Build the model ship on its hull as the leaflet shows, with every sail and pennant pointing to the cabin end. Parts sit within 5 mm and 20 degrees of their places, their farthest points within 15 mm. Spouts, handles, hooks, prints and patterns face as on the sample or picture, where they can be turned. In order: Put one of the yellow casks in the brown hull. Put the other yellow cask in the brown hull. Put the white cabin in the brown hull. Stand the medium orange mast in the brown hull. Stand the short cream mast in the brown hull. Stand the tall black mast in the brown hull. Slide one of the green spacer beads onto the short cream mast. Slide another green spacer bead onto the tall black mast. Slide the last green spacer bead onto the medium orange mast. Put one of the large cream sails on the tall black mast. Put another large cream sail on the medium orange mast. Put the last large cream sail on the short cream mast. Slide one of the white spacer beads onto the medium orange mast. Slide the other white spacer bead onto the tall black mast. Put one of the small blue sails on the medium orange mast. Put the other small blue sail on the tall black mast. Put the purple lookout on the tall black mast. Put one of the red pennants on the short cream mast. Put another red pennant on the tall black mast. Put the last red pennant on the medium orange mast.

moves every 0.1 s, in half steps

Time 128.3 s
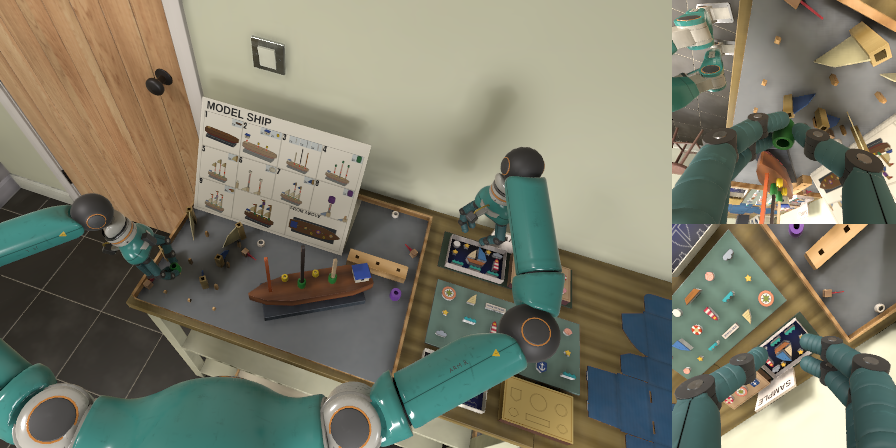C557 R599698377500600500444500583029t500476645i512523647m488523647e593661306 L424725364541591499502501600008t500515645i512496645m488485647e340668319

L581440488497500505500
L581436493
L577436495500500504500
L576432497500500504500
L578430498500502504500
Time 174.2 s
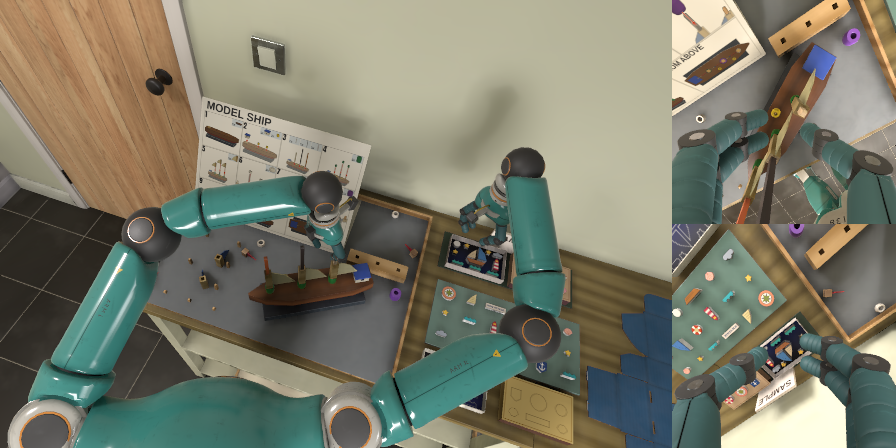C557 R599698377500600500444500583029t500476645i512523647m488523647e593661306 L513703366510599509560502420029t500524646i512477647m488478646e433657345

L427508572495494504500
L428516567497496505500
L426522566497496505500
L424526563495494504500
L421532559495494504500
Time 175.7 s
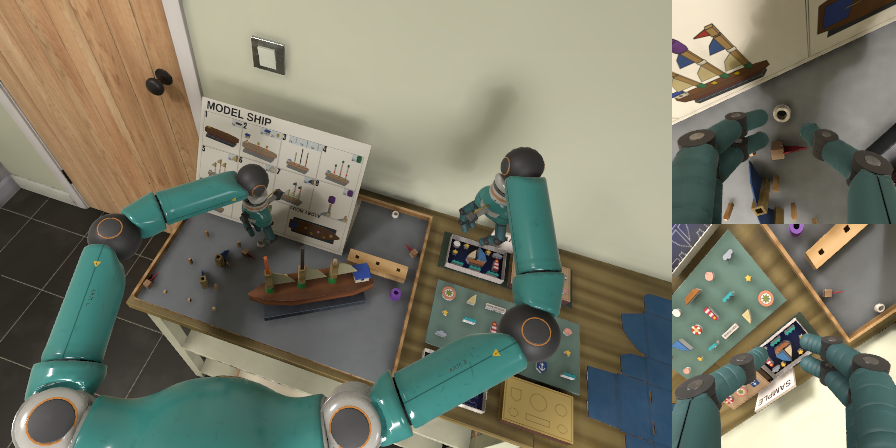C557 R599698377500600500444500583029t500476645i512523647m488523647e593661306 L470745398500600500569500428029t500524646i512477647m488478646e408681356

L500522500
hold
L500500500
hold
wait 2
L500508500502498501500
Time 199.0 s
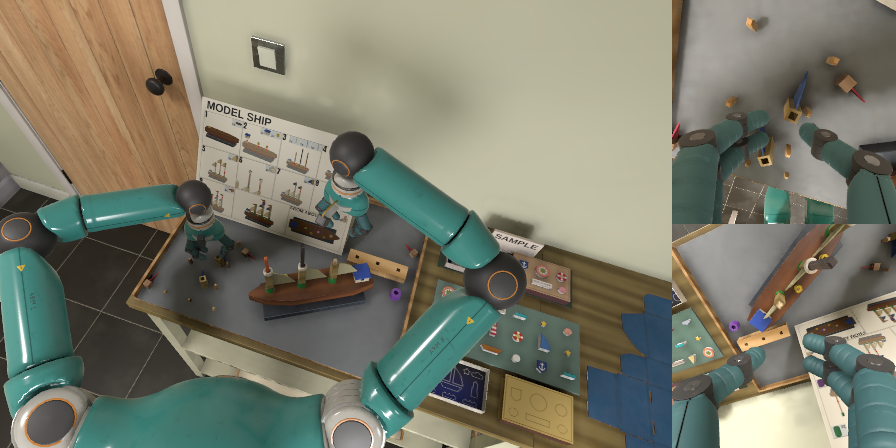C557 R522682369503600507419499559034t500474645i512525646m488525646e576644320 L442739381500600500600500499028t500523645i512478647m488478647e375670348

R607502519497510501500e545530467 L515512503500508500500
R608502517497510501500e540526468
R610504519499510502500e534524470
R611506517499512502500
R609508516497512501500
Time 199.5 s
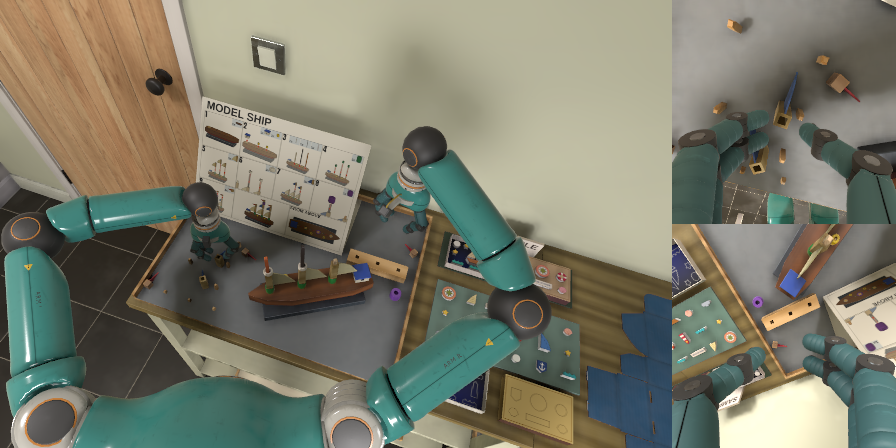C557 R552683374502600505425498566034t500474645i512525646m488525646e586652311 L444740381500600500600500495028t500523645i512478647m488478647e377671349

R609508516497510501500
R608514517497510501500
R608518517497510501500
R605526518497510501500
R601532518498510499500e505508496
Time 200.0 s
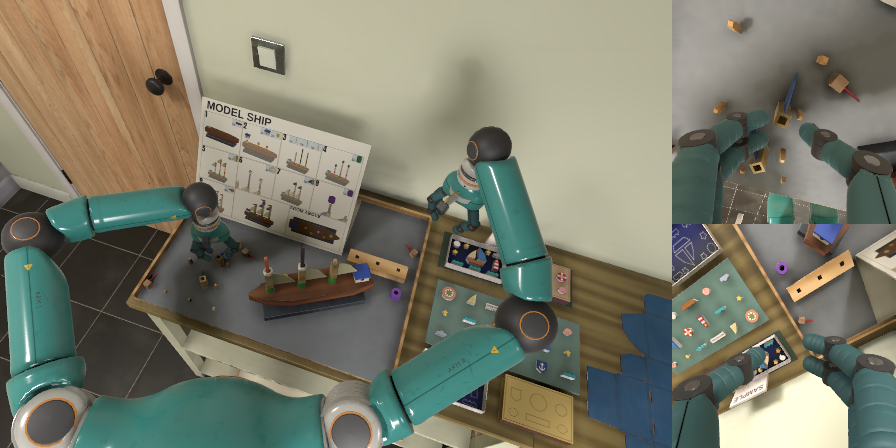C557 R581687378500600501432499573034t500474645i512525646m488525646e590657308 L444740381500600500600500495028t500523645i512478647m488478647e377671349

R592540517498510499500
R578542515499510502500
R559544512
R536534507
R517518504
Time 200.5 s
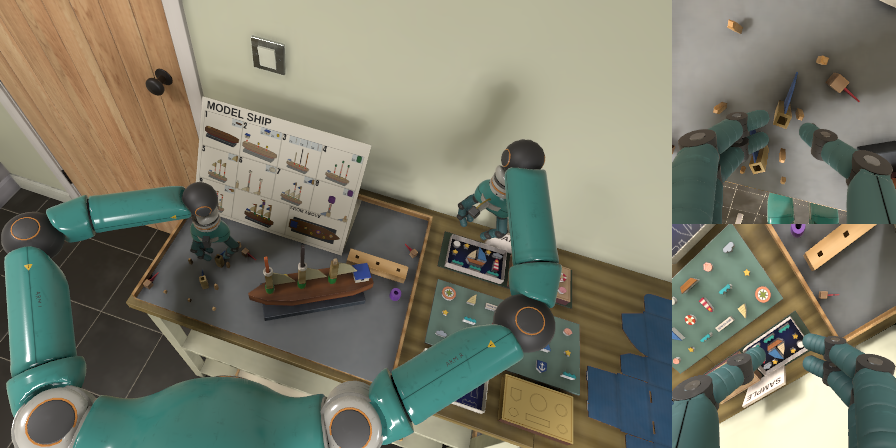C557 R599697380499600500437500577034t500474645i512525646m488525646e591660309 L444740381500600500600500495028t500523645i512478647m488478647e377671349

R504506500
hold
hold
L500512500
L498524499500502500500
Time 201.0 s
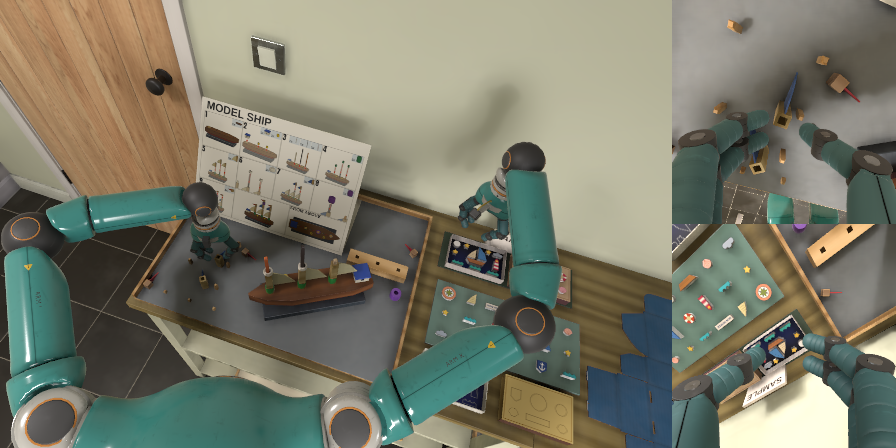C557 R600698381500600500437500577034t500474645i512525646m488525646e591660309 L444741381500600500600500495028t500523645i512478647m488478647e377672349

L498532499
L500530500
L500518500
hold
hold
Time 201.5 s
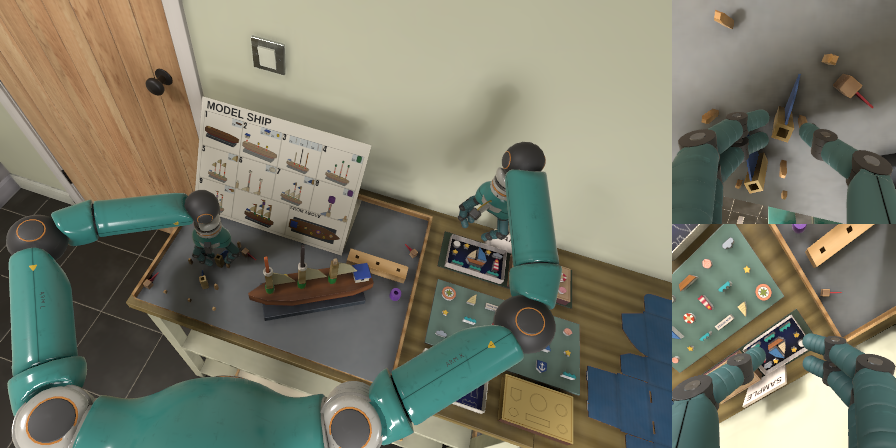C557 R600698381500600500437500577034t500474645i512525646m488525646e591660309 L444747381500600500600500494028t500523645i512478647m488478647e377675350

Lt500496500i500505500m500504500
Lt500495500m500505500
Lt500495500i500505500m500505500
Lt500495500i500506500m500505500
Lt500495500i500505500m500505500
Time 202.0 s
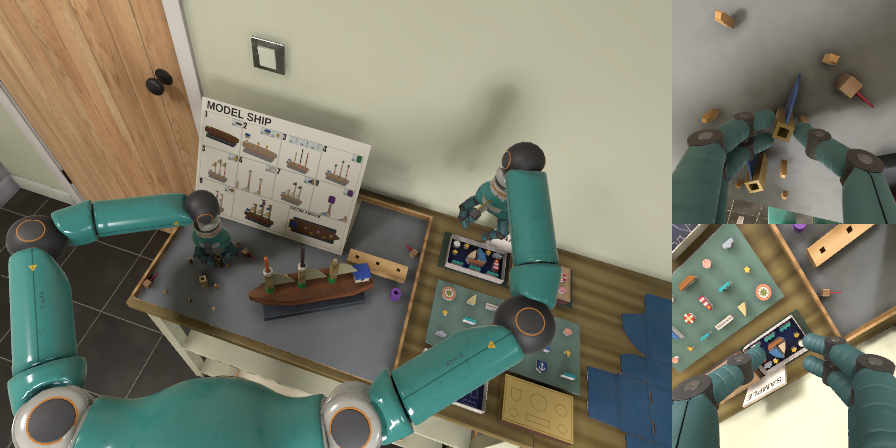C557 R600698381500600500437500577034t500474645i512525646m488525646e591660309 L444747381500600500600500494016t500517645i512484647m488483647e377675350

Lt500495500i500506500m500505500
Lt500495500i500506500m500505500
Lt500501500i500501500m500505500
Lt500501500i500500499m500505500
Lm500505500
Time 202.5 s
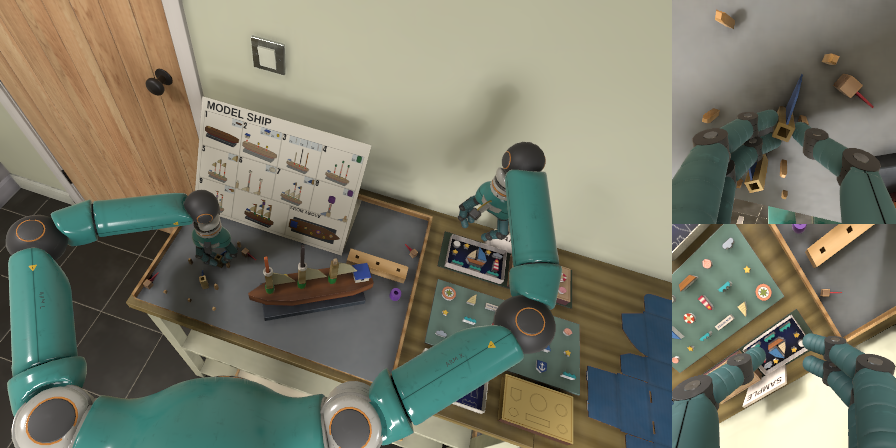C557 R600698381500600500437500577034t500474645i512525646m488525646e591660309 L444746381500600500600500494009t500516646i512487647m488491647e377675350

Lm500505500
Lt500495498i500505499m500502499
Lt500491496i500508497m500504497
Lt500488495i500511496m500505496
hold
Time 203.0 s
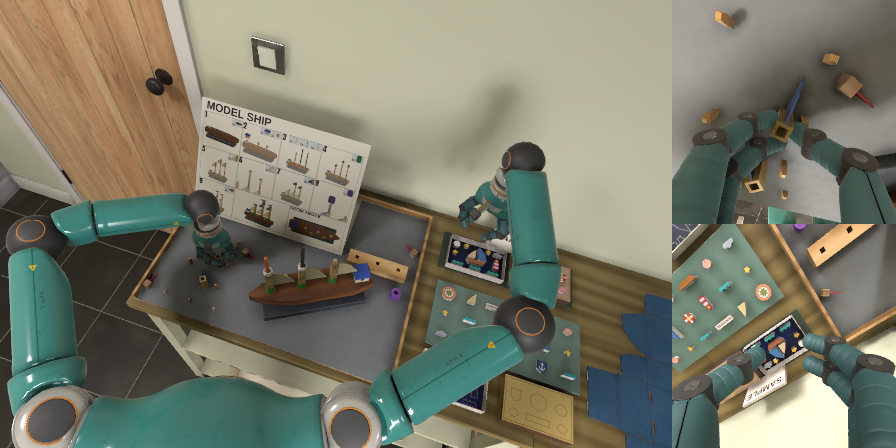C557 R600698381500600500437500577034t500474645i512525646m488525646e591660309 L444747381500600500600500494003t500512645i512487647m488497644e377675350

Li500511496m500502499
Lt500491497
hold
hold
L500486500
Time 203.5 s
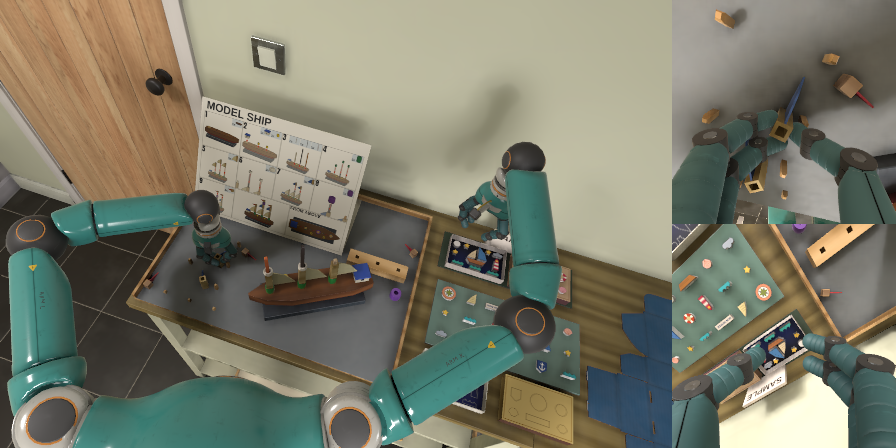C557 R600698381500600500437500577034t500474645i512525646m488525646e591660309 L444747381500600500600500494003t500512645i512487647m488497644e377675350

L500468500
L500446500
L503430499i500512495
L506414494
L508406491500504500500
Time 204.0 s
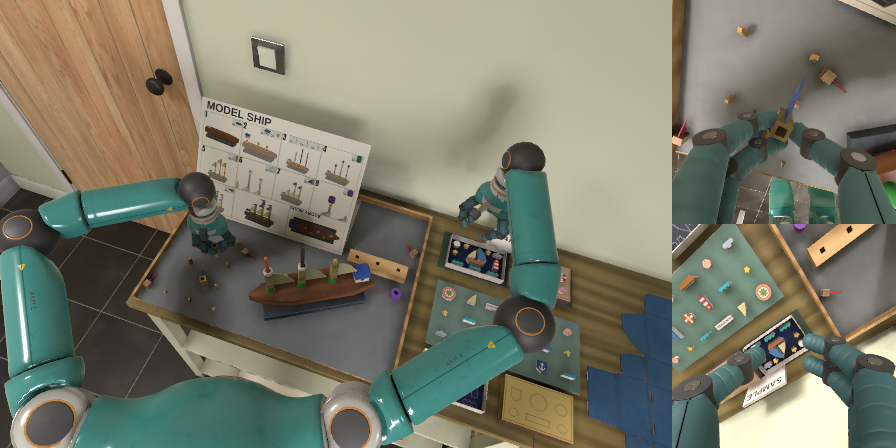C557 R600698381500600500437500577034t500474645i512525646m488525646e591660309 L445729380500600500600500494003t500512645i512487647m488496644e377668348

L510402488503514499500e504452486
L515402484503526499500e511448486
L520406477503534499500
L527408472502536501500
L533412467502534501500
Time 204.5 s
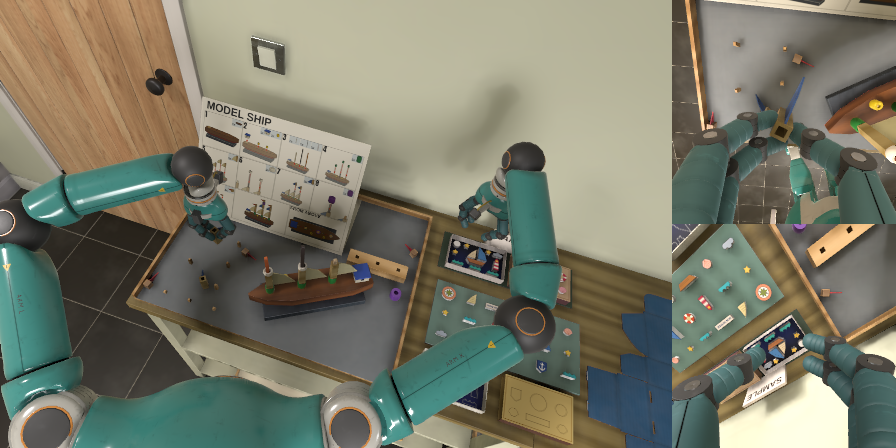C557 R600698381500600500437500577034t500474645i512525646m488525646e591660309 L449705376501600502596500471003t500512645i512487647m488496644e380656345

L541418462504534500500i500513495m500501500
L549426458504534500500
L557434453502534501500
L563448450502534501500
L570460448504534500500
